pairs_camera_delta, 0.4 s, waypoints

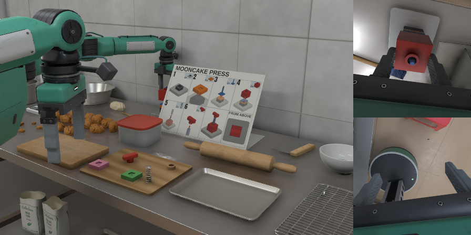R -204 49 755, 0 95 30, -13 30 -95, 110. L -46 -134 1896, 0 95 30, 80 18 -57, 55. Base. Camera 575, 0 -95 -30

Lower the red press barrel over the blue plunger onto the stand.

R: position x=+0 y=+0 z=+0 rotation rx=+0.0 ry=+0.0 rz=-0.1 | L: position x=-1 y=+12 z=+4 grip=-6 | base forward=+0 left=+0 turn_left=+0.0
